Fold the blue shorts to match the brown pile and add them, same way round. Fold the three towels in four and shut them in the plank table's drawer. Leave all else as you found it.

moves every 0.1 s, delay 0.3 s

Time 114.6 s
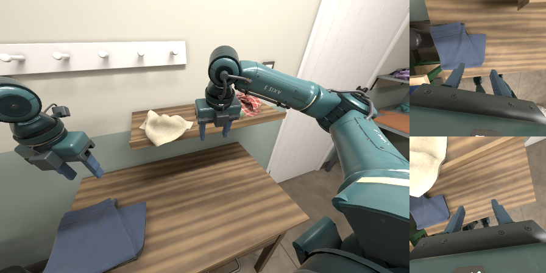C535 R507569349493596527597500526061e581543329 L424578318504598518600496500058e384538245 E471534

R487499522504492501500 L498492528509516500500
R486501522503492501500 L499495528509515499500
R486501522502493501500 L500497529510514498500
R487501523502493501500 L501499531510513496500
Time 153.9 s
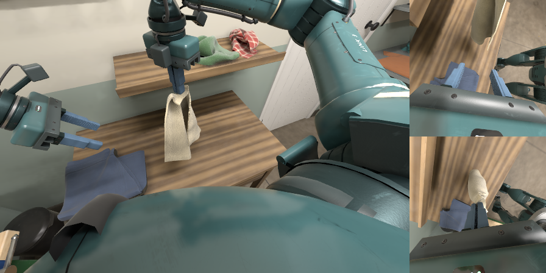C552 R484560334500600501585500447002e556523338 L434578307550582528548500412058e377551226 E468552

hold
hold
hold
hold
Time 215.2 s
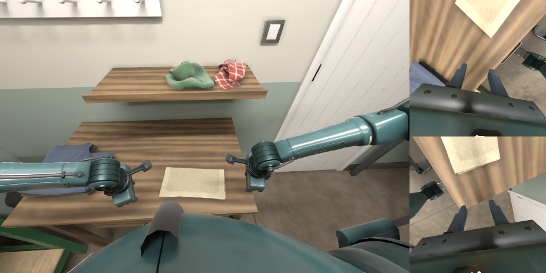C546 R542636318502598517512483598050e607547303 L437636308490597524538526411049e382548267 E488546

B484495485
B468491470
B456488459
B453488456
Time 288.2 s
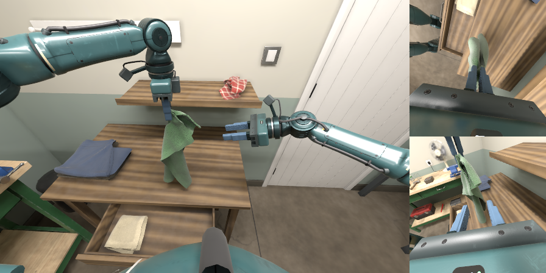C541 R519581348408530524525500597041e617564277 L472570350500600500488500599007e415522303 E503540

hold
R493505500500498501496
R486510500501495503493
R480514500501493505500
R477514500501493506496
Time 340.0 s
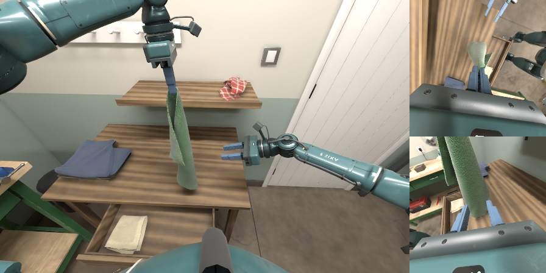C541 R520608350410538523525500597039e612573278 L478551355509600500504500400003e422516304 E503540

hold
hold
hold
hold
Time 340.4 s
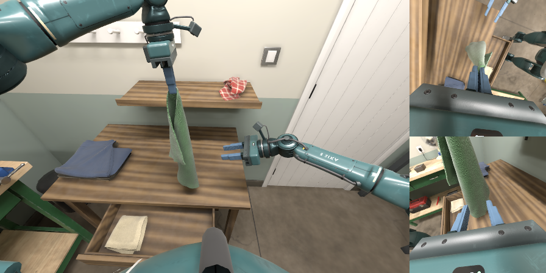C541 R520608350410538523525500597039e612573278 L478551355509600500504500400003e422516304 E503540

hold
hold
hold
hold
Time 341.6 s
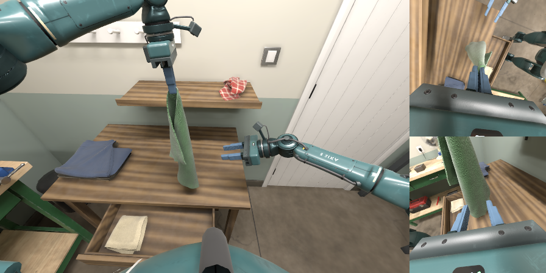C541 R520608350410538523525500597039e612573278 L478551355509600500504500400003e422516304 E503540

hold
hold
hold
hold
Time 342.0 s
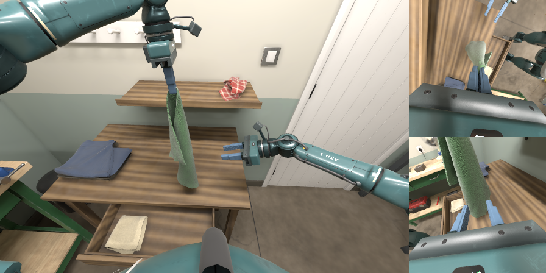C541 R520608350410538523525500597039e612573278 L478551355509600500504500400003e422516304 E503540

hold
hold
hold
hold
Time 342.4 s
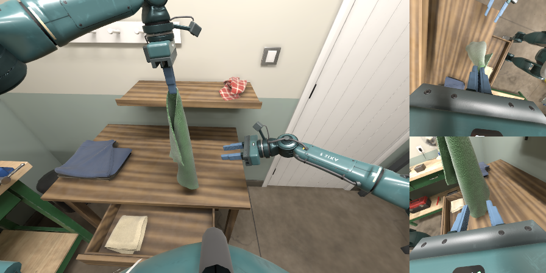C541 R520608350410538523525500597039e612573278 L478551355509600500504500400003e422516304 E503540

hold
hold
hold
hold
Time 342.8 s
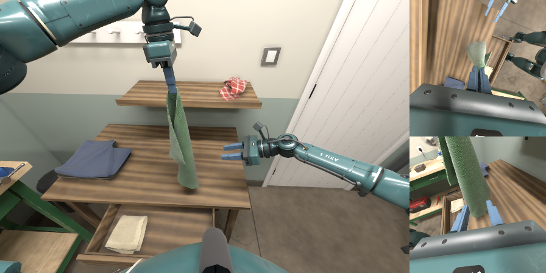C541 R520608350410538523525500597039e612573278 L478551355509600500504500400003e422516304 E503540

hold
hold
hold
hold
hold
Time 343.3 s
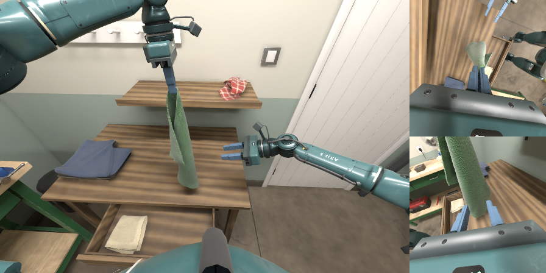C541 R520608350410538523525500597039e612573278 L478551355509600500504500400003e422516304 E503540

hold
hold
hold
hold
hold
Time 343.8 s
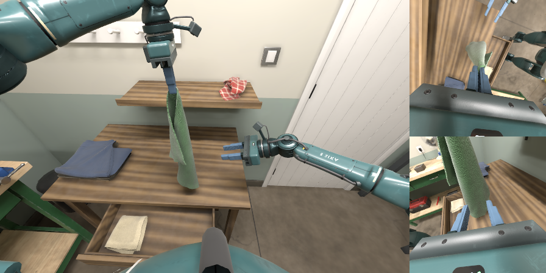C541 R520608350410538523525500597039e612573278 L478551355509600500504500400003e422516304 E503540

hold
R492500496500503500500
R483499491500507501500
R476498488501509501500
R474497487501510500497
R473496487501510500500
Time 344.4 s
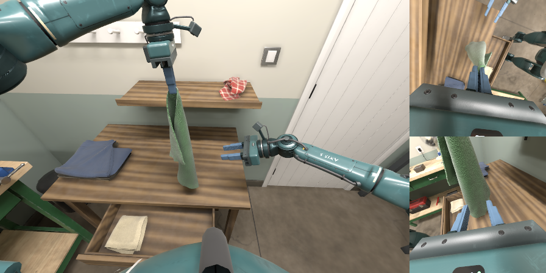C541 R517608349411538526528500596039e612573278 L478551355509600500504500400003e422516304 E503540

R474496487500509501500
R475496486500508502500e481445533
R474496485500510502500e467444536
R474499485500512500500
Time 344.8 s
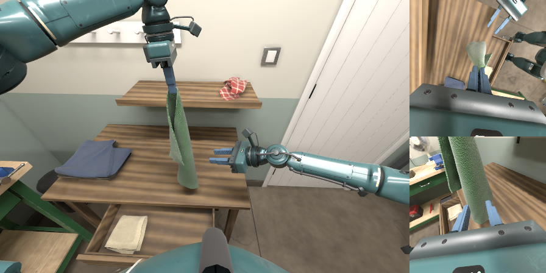C541 R507607344415536539542499591036e611561284 L478551355509600500504500400003e422516304 E503540

R474499486501512499500
R475499487501511500497
R477498488500510501500
R482498491500508500500
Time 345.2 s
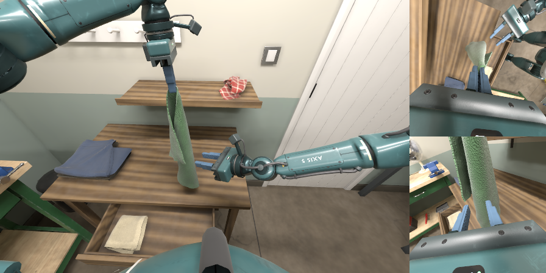C541 R495605338421535551555500584036e596542298 L478550355509600500504500400003e422516304 E503540

R490499495
hold
R500500500500500501500
hold
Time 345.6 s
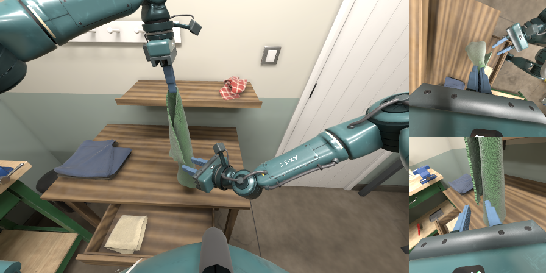C541 R487604333429534561565500576033e585540302 L478550355509600500504500400003e422516304 E503540

hold
hold
hold
hold
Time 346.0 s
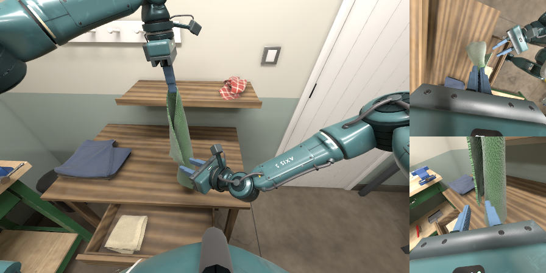C541 R486604333429534561565500576033e585541302 L478550355509600500504500400003e422516304 E503540

hold
hold
hold
hold
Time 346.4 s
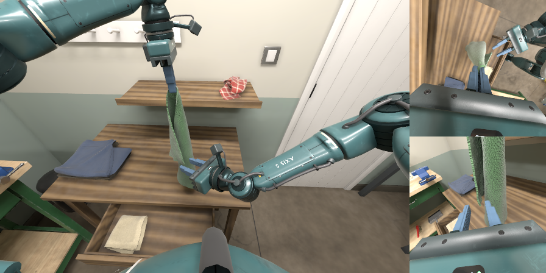C541 R486604333429534561565500576033e585541302 L478550355509600500504500400003e422516304 E503540

R496501504
R491503508500500500497
R488505510
R487505511
R487504510
R489504509
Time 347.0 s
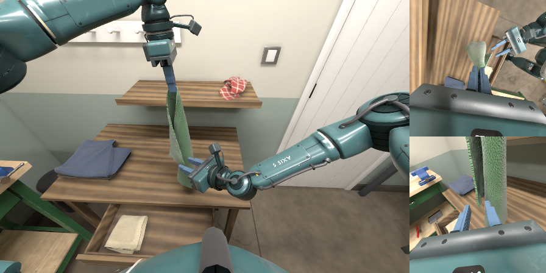C541 R483606336429534561565500576030e582542303 L478550355509600500504500400003e422516304 E503540

R494502505
R498501502
R500500500
R500500500500500500469
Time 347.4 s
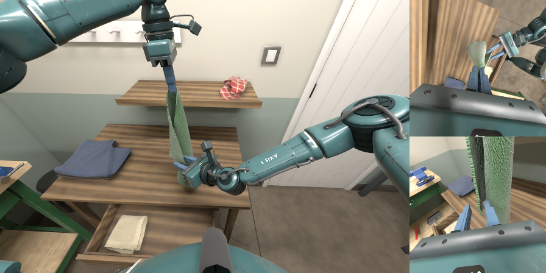C541 R479607340429534561565500576030e578544305 L478550355509600500504500400003e422516304 E503540

hold
hold
hold
hold
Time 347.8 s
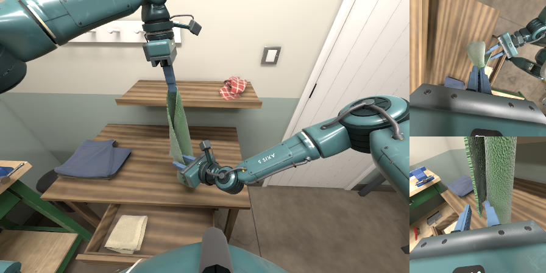C541 R479607340428534561565500576024e578544305 L478550355509600500504500400003e422516304 E503540

hold
hold
hold
hold
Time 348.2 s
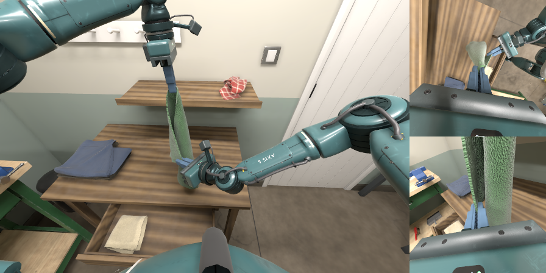C541 R479607340428534561565500576002e578544305 L478550355509600500504500400003e422516304 E503540

hold
hold
hold
hold
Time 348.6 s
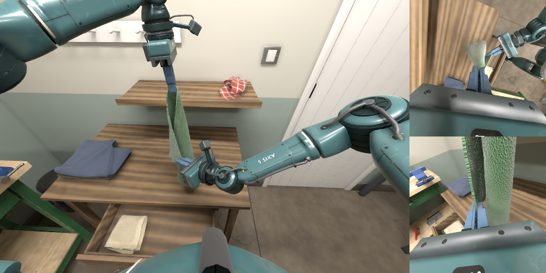C541 R479607340428534561565500576002e578544305 L478550355509600500504500400003e422516304 E503540

hold
hold
hold
hold
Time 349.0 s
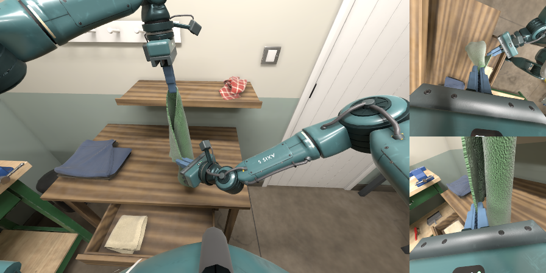C541 R479607340428534561565500576002e578544305 L478550355509600500504500400003e422516304 E503540

hold
hold
hold
hold
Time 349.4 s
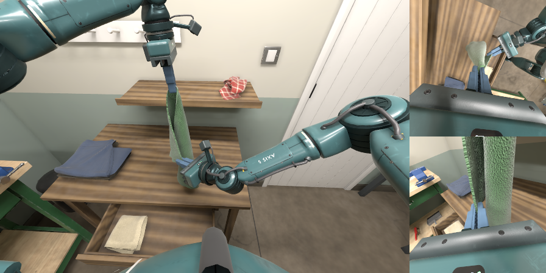C541 R479607340428534561565500576002e578544305 L478550355509600500504500400003e422516304 E503540

hold
hold
hold
hold
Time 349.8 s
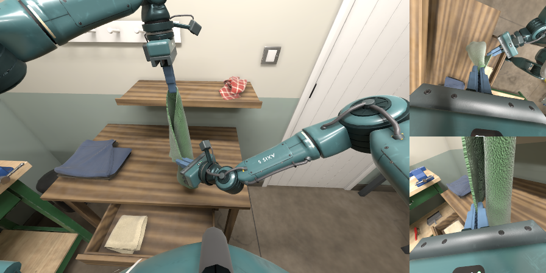C541 R479607340428534561565500576002e578544305 L478550355509600500504500400003e422516304 E503540

hold
hold
hold
hold
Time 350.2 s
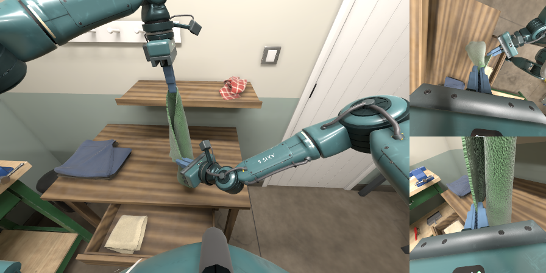C541 R479607340428534561565500576002e578544305 L478550355509600500504500400003e422516304 E503540

hold
hold
hold
hold
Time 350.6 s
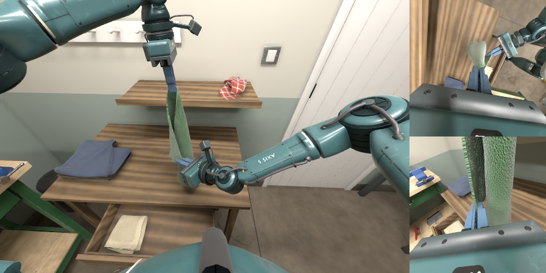C541 R479607340428534561565500576002e578544305 L478550355509600500504500400003e422516304 E503540

hold
hold
hold
hold
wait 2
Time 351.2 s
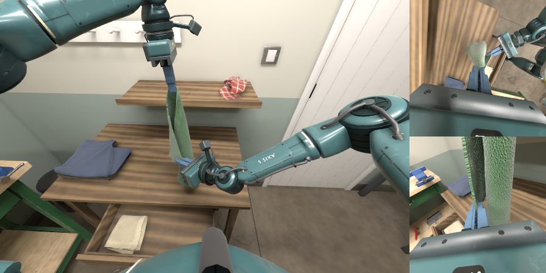C541 R479607340428534561565500576002e578544305 L478550355509600500504500400003e422516304 E503540

hold
hold
hold
hold
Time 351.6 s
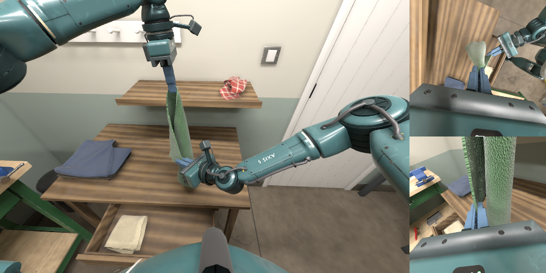C541 R479607340428534561565500576002e578544305 L478550355509600500504500400003e422516304 E503540

hold
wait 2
R502500500500500499500 L499500500500497501500
R503500501499499498500 L498501500500493501500
R503500501499498498500 L498501501499492501500
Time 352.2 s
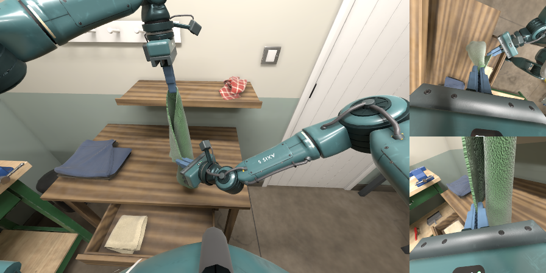C541 R479607340428534561565500576002e578544305 L478550355509600500504500400003e422516304 E503540

R503500501499498498500 L497501501499491501500
R503500501499498498500 L497501501499490501500
R503499501499497498500 L497501501499489502500
R504499501499497498500 L497501501499489502500e501496498
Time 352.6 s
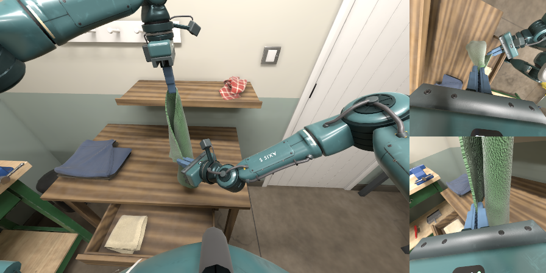C541 R480607340428536559564500577002e579542304 L477550355508600500513499401003e422516304 E503540

R505499502499497498500 L497501501499488501500
R505499502498497498500 L496501501499488501500
R504499502498497498500 L496502501499487502500
R504499502498497498500 L496502501499487502500
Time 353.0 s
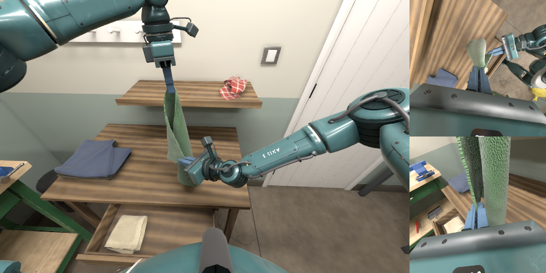C541 R482607340427539556561499579002e580539304 L476551356505600500529499404003e422515303 E503540

R505499502499497497500 L496502501499486502500
R506499503499497497500 L495503501499486502500
R506498503498497497500 L495503501499486502500
R506498503498496498500 L495503502499485502500
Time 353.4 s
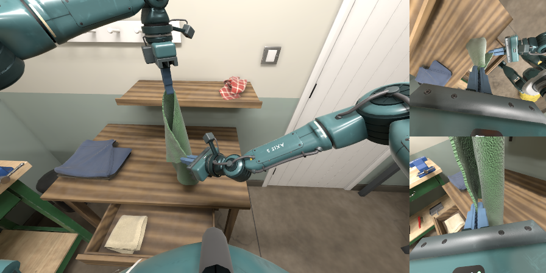C541 R483606341426543552557500582002e582537303 L474552356503600499546498411003e423515303 E503540

R505498503498496498500 L495503502499485502500e502497499
R506498503498496497500 L496503501499484502500
R506498503498496497500 L495503501500484502500
R506498503499496497500 L495504501499484502500
